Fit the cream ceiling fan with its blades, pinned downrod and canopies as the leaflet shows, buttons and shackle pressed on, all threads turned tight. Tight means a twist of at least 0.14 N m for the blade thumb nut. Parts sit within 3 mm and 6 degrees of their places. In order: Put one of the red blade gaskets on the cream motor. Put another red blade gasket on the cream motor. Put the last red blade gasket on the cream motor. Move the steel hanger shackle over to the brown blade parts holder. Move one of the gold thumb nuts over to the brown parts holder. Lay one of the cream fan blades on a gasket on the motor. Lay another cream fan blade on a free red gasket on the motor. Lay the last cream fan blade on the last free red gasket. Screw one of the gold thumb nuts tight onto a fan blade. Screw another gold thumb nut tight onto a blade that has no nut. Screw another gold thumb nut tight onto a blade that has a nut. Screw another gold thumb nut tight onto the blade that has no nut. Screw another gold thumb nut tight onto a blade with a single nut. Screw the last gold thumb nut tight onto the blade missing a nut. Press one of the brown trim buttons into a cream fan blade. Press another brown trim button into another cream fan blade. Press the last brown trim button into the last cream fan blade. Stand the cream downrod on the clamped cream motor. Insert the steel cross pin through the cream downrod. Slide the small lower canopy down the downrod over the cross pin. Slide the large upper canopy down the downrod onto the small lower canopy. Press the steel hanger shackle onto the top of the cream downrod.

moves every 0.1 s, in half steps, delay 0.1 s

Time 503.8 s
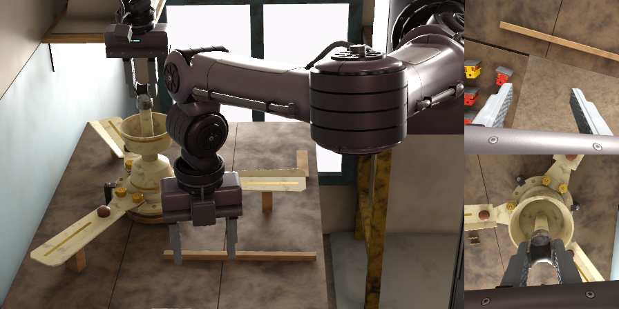C530 R457651565500600500400500506027e515562610 L487673471500600500599500512068e531583417

R505534503
R504538505
R503538504
hold
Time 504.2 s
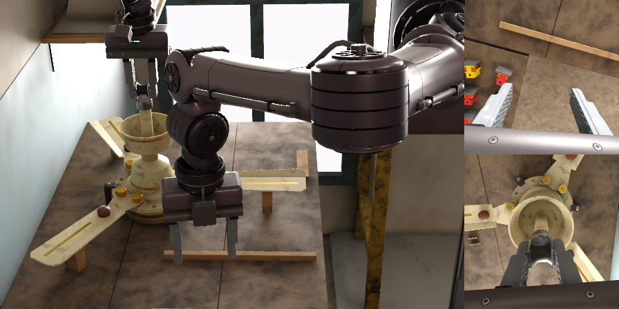C530 R457652565500600500400500506027e515563610 L487673471500600500599500512068e531583417

hold
R504532505
R504528505
R504522505
R505516503
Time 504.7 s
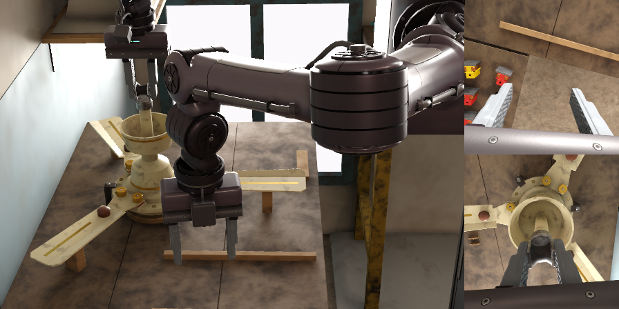C530 R457652565500600500400500506027e515563610 L487673471500600500599500512068e531583417

R505510503
R505506503500500500512
hold
hold
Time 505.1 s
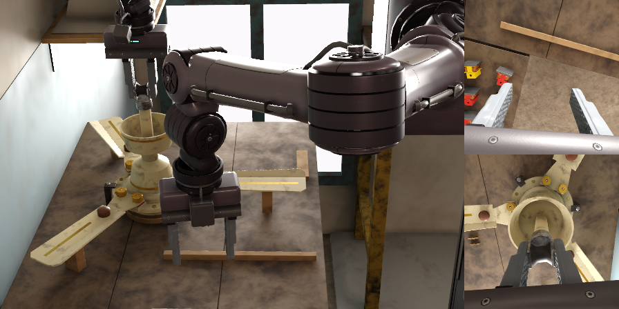C530 R457652565500600500400500506027e515563610 L487673471500600500599500512068e531583417

hold
hold
hold
hold
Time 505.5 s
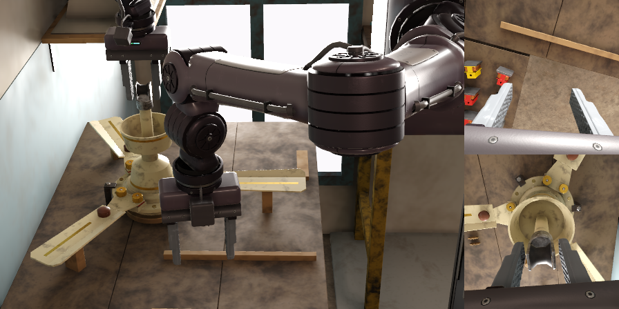C530 R457653565500600500400500506039e515563610 L486673471500600500599500512068e532583417

hold
hold
hold
R503486504
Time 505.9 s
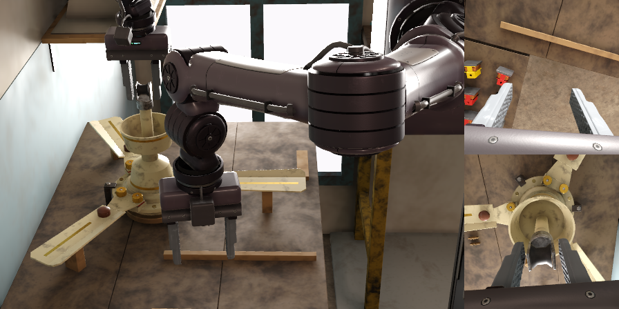C530 R457652565500600500400500506039e515563610 L487673471500600500599500512068e532583416

R503472504
R506456506
R513448514500502500500
R525460529500504500500
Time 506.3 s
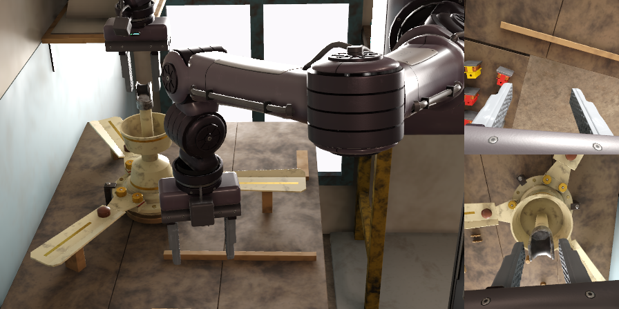C530 R457648565500600500400500506039e517560610 L487673471500600500599500512068e532583416

R537482545500506500500 L504498502
R548512562500510500500
R554534577500510500500
R554548584500508500500
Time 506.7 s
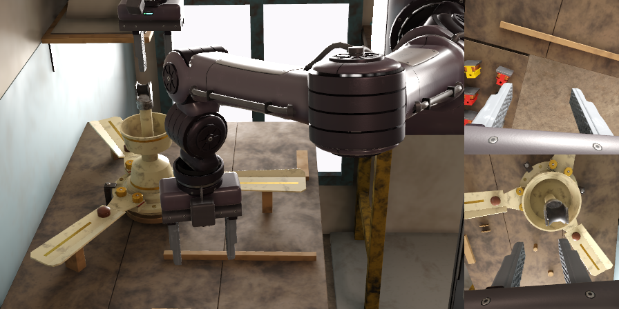C530 R465643575500600500401500511039e523558621 L487673471500600500599500512068e532583416

R554556586500508500500
R549560586501508498500e535528565
R542562586501506498500e536528556
R536562588500504500500e537536554
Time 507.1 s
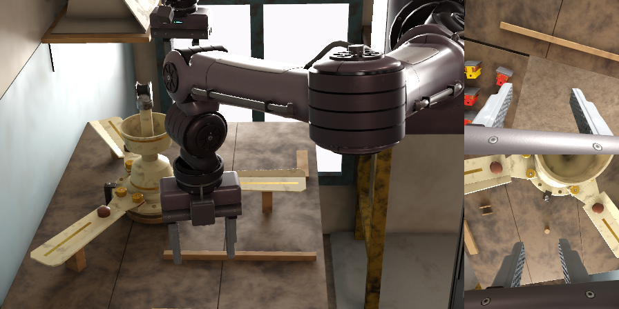C530 R476655594500600500401500517039e532564639 L487673471500600500599500512068e532583416

R532562588500504500500e537554558
R529562589502504501500e535560553
R525562589502504501500e536562547
R520554577500504500500e531550535
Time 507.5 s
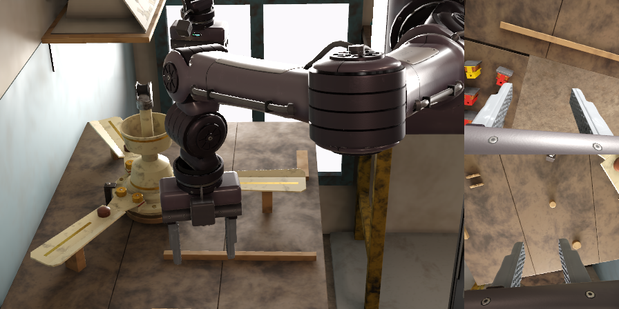C530 R483669613500600500402500520039e541575652 L487673471500600500599500512068e532583416

R516544563500504500500e525540525
R510530544e515530515
R506516526502502501500e504516505
R504506509e501510503
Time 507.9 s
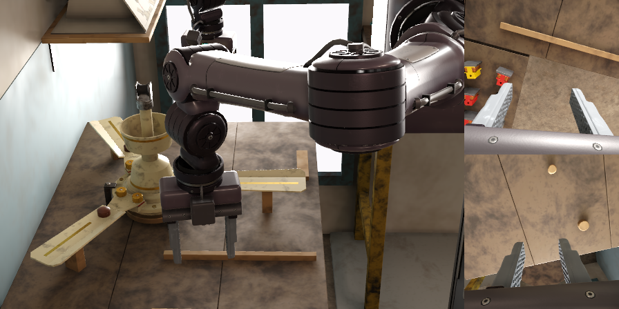C530 R486680628500600500403500523039e548584658 L487673471500600500599500512068e532583416

Re497506501
R503498499
hold
hold
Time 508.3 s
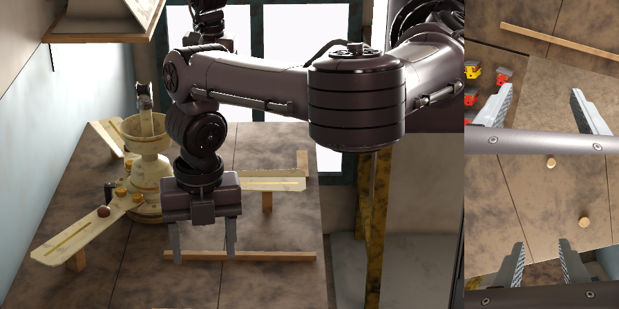C530 R486681629500600500403500523039e549586659 L487673471500600500599500512068e532583417

hold
R499498497
R500498496
hold
R501498498
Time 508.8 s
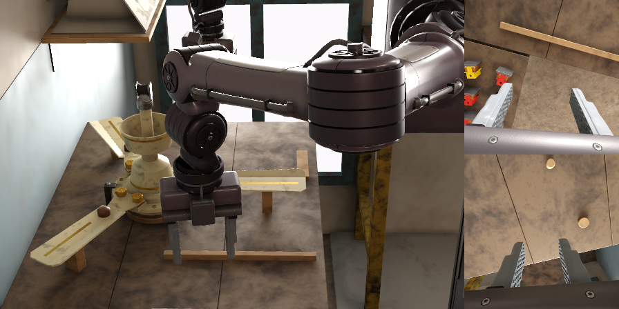C530 R486681629500600500403500523039e548586659 L487673471500600500599500512068e532583417

hold
hold
hold
hold
